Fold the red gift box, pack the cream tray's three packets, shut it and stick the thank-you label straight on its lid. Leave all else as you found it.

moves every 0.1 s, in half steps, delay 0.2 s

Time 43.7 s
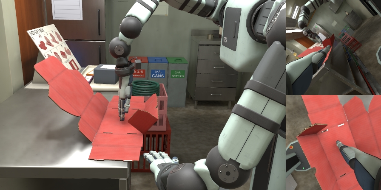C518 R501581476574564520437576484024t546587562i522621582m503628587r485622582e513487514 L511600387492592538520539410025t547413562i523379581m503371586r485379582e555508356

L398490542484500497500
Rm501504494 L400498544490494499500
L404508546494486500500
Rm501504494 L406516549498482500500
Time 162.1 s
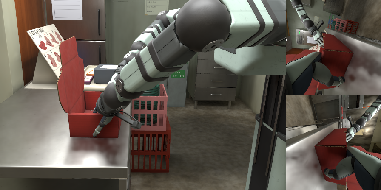C518 R467590498442581487500484401027t513520604i518559605m503559605r489559602e528519580 L467590444451586516499518402040t513489605i517436606m503435605r490435602e526508371

R501504504480502503500t500508498i500495499m500496499r500497500 L501506494519498509500t500496500i500505500m500505500r500505500
R500508502t500502500i500498500m500498500 L502510498t500497499i500502499m500501499r500504500
R500512502498500500500t500504499i500498499m500499499r500496500 L502514498502500502500t501491498i500505499m500501499r499506500e504520499
R502516502t501509498i500496499m500498499r500496500 L504518497t501485496i500508498m500503499
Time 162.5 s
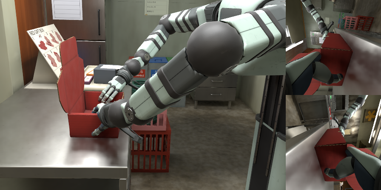C518 R467590498441575471499463407019t513524604i518556605m503556605r489557602e531523581 L466590443442575530499536407025t513480605i517443606m503442605r490442602e530518367

R502520502500500500500t502517494i499491497m500496498 L503522496t502482494i500510497m500504499r500503500
R500522502 L501526496t501486495m500504499
Ri500494499m500496499r501495498 L504526497500500500500t502486495i500506498m500504499r501504499
R500522502t501511497i500498500m500498500r501496499 Lt501488497
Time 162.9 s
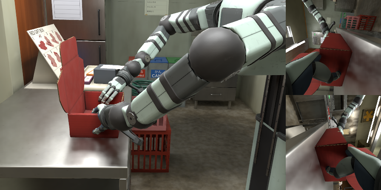C518 R467590498441575469499462408013t513528603i518552604m504554604r489554603e531523581 L466590443441575531499537407013t513472603i517449604m503444604r489446603e531520367

Rt501507498i500501501m500500501 Lt501492497i500501500m500501500r500503499
R500522502500498502500t501504499i500503501m500502501r500498499 Lt501495499i500499501m500498501
Rt501501500i500504502 Lt501498499i500497501m500497501
Rt501499500i500504501m500502501 L501524496t501498500r500502499
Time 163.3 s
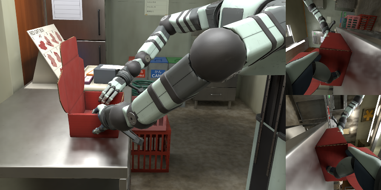C518 R467590498441575470499462408010t512528603i517549603m504551604r490553603e530524580 L466591443441575530500538407009t512472603i517452603m503448603r490447602e531520367

Rt501499501i500503501m500502501r500499500 Lt502491498i500502500m500501500
Rt501498501 L501524496498502502500t503485495i500507498m500503499r500503499
R501522504i500502500
Rt501499500m500501500 Lt503484494i500507498m500504499
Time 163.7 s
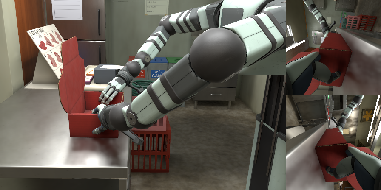C518 R467590498442575469499461408015t512526603i517554605m503553605r489553602e530524580 L466591443442575531500538408013t512473603i517450604m503445604r489447602e531520367

Rt500499500
hold
Lt502487496i499503499
Rt500502500i500499500 Lt502491498i499501500m500499501r500502499
Rt500499500m500501500r500502500 Lt502493498i499500500m500498501
Ri501499501r500502499 Lt502495499i500499501r500501500
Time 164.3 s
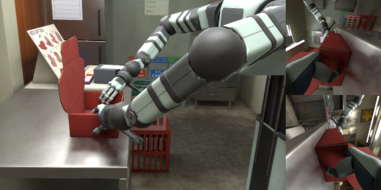C518 R467590498442575469499461408019t513524604i517556605m503555605r489553602e530524580 L466591443442576530500537407007t512471603i517453603m503449603r489447602e531520367

Ri501500501r500504499 Lt501497499
Rr500502500 Lt500499500i500501500m500501500r500501500
L501526494502502502500t500499500r500500499
Lt500501500i500501499m500500499r500499500
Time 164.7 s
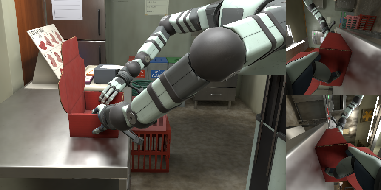C518 R467590498442575469499461408020t512523604i518556606m503556605r489556602e530524580 L466591443442575530500537407011t512472603i517451604m503448604r489446602e531520367

L499526492502502502500i500500499m500499500
L499526490503502504500i500499500m500498500r500498500
L498526488503500504500m500499500
Ri499499499
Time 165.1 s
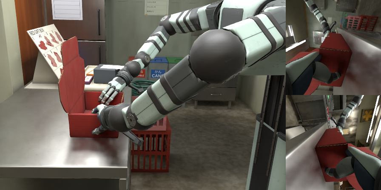C518 R467590498442575469499461408020t512523604i518556606m503556605r489556602e530524580 L466591443442575533500540408013t511475604i517451604m503448604r489446602e531521368

Rt500498500i499501499m500502500r500502500 Lt501501500i500499500m500499500r500498500
R500516502508500503500t500495500i499504499m500505500r500505500 L499520492494502501500t501505500i500494500m500494501r500495500
R500512500512498502500i500505500 L499514494486502502500t501507500i500491500m500493501
R500508498514498502500i500505500r500503500 L500508498484502502500t501506501i500490501
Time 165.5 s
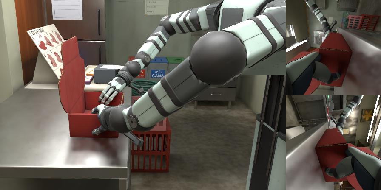C518 R467590498442575469499462408022t512522604i517557605m503557605r489557602e530524580 L466591443441574532500540408015t512475604i517449604m503447604r489443602e531521367

R499502496514500502500 L500504502484502502500i501491501
R499498494514500502500 L501498504484502502500i501493501
R501494492516500502500t500498500i500502500m500502500r500502500 L503494506482502502500t500502500i501494500m500498500r500498500
R503494494522500501500t500497500m500503500r500503500 L503494508476500501500t500503500i500499500m500497500r500497500
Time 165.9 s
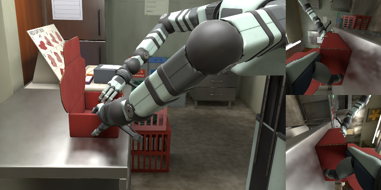C518 R467590498442578476499470405030t512518604i517562605m503561605r489561602e530522581 L466590443442577524499530405030t513482604i517437605m503440605r489439602e530517368

R505496493528500500500 L507496507470500500500i500502500
R507498493532500500500e478486485 L507498505467500498500
R505498495530500498500 L507498505469500498500
R504498497520500499500 L504498501482500498500
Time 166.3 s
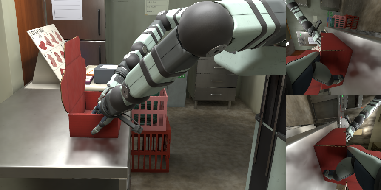C518 R467590497442581490500488401035t512516604i517563605m503563605r489564602e527518579 L466590444442581510499511401035t513484604i518436605m503438605r489437602e527509371

hold
L502500498498500500500
hold
Rt500502500i500499500m500499500r500498500
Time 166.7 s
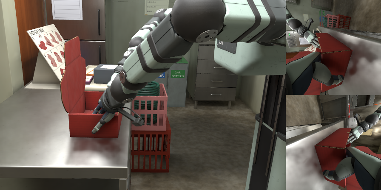C518 R467590497442582500500500400035t512515604i517564605m503564605r489564602e524516577 L467590444443582501499500400035t513485604i518437605m503437605r489436602e524504375

R500504502498500500500t500505500i500496500m500495500r500495500
R501506504496500501500t500508500i500492500m500492500r500491500
R501508504496500501500t500509500i500490500m500490500r500495500
R501508504496500503500t501503500i500499500m500499500r500496500
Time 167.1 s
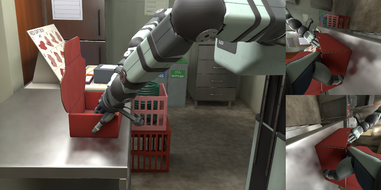C518 R467590497443582499500499400030t512518604i517561605m503561605r489561602e524516577 L467590444443582500499500400035t513485604i518437605m503437605r489436602e524504375

R501508506494500503500t500498500i500501500m500499500
R499508506t500500501i500499500m500498500r500495500 L502494500500500498500
R499508506t500503500i500496500m500495500r500495500 L500468500500500488500e502482500
R501508504m500495500r500495500 L498438500501500476500
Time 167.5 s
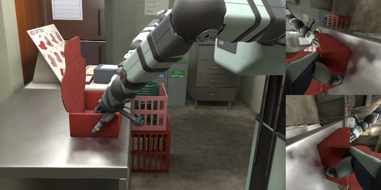C518 R467591498442581496500495400022t513522604i517557605m503556605r489556602e525518578 L467590444443582500499500400035t513485604i518437605m503437605r489436602e524504375

Rt500506500i500496500m500495500r500494500 L498426498500500470500
Ri500496500m500495500r500494500 L498428498500500470500t500502500i500498500m500498500r500498500
Rt500504500i500496500m500495500r500494500 L496438488507494475500t500505500i500495500m500494500r500495500
R501508504500500502500t500499500i500496500m500495500r500498500 L497452476513486480500t500508500i500492500m500491500r501491500
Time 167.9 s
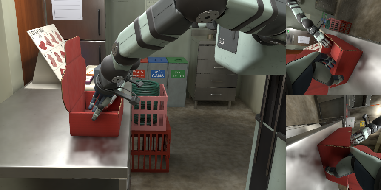C518 R467591498442581496500495400012t513527605i517552605m503550605r489549602e525518578 L467577444458591501499500400035t513485604i518437605m503437605r489436602e525495376

Ri500496501m500499500r500500499 L499472466520480487500t500510500i500490500m500489500r501489500
Ri500496500 L501486460524476495500t500509500i500491500m500491500r500491500
Ri500494500 L502494455524474499500r500495500
Rt500505499i500497499m500498499r500499500 L502496457526474499500
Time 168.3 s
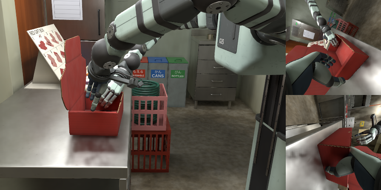C518 R467591498441581496500494400009t513526605i517548606m503547606r489547602e525518578 L467568439469595508511512401053t513493605i518428605m503427605r490426602e529491372

Rt501511497i500496498m500496499 L503496459526474499500
Rt501516495i500493496m500495498 L500496458524474499500e543536456
Rt501516495i500492497r501498499 L501496460524476499500
Rm500495498r501497499 L501496460526476499500
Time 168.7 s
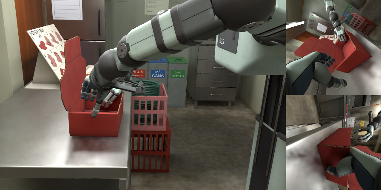C518 R467591498441581496500495400006t513527605i517545605m503546605r489547602e525518578 L467567429467593519530530409061t513498605i518424605m503423605r490423602e537497361

Ri499492497 L500494458526474499500
Rm501495498r500498499 L503496459524474499500
L499498466524474501500
L494498469525474503500
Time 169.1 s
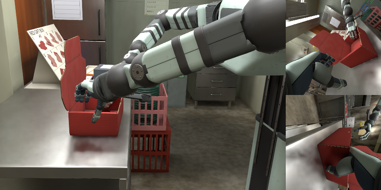C518 R467591498442581496500495400005t513528605i518545605m503546605r490546602e525518578 L467566420464588530547545424061t513498605i518424605m503423605r490423602e547504353

L485498478523472503500
L473500492521470505500
L457502510517470510500
L443504528512470515500
